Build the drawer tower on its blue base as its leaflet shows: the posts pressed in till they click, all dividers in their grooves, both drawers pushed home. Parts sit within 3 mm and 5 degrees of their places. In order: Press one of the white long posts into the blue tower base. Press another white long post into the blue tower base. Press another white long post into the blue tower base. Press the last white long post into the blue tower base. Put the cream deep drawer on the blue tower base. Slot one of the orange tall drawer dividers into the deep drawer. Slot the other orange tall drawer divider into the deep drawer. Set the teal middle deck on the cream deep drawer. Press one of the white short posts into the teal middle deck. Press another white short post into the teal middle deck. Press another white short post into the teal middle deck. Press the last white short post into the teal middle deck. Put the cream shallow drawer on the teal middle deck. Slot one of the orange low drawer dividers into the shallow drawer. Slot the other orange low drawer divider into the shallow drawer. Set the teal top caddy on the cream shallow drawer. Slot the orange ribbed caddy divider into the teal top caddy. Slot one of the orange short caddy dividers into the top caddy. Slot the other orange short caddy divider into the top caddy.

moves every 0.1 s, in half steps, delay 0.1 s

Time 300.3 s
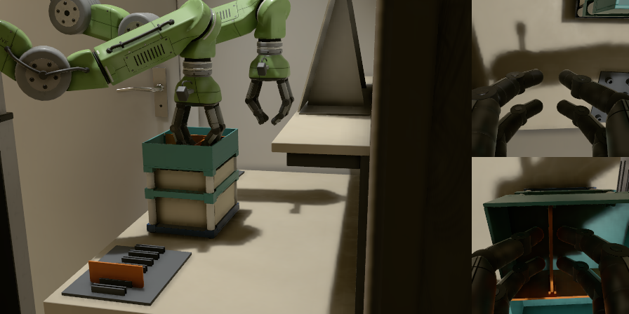C515 R479569530497600501404497529013t518486647i518515647m482514647r482486646e410528509 L520564573500600500405500531015t519516646i518485646m482484646r482516646e445514586

R493452490500506500500
R490444480500514500500
R481454464499524501500
R474474448500532503500
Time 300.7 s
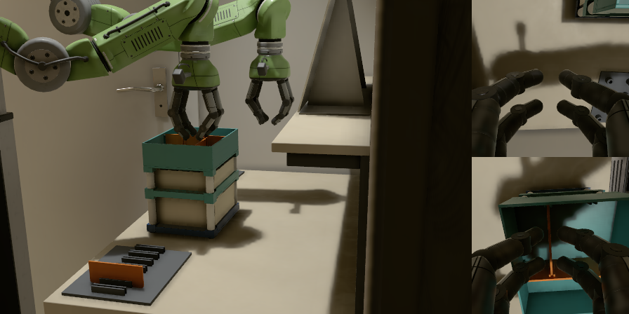C515 R477559526497600501408497538013t518486647i518515647m482514647r482486646e409522507 L520564573500600500405500531015t519516646i518485646m482484646r482516646e445514586

R471494440500538503500
R471506438498540504500
R472516439497540503500
R471522440497538503500
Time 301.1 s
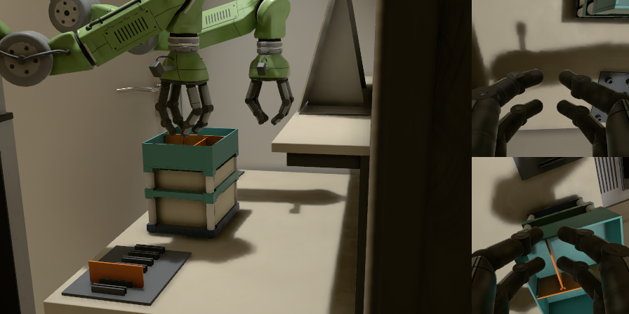C515 R472559515496600502420496560013t518486647i518515647m482514647r482486646e402522502 L520564573500600500405500531015t519516646i518485646m482484646r482516646e445514586

R472526442497538503500
R472528442497538503500
R471530440499538501500
R471532440499538501500
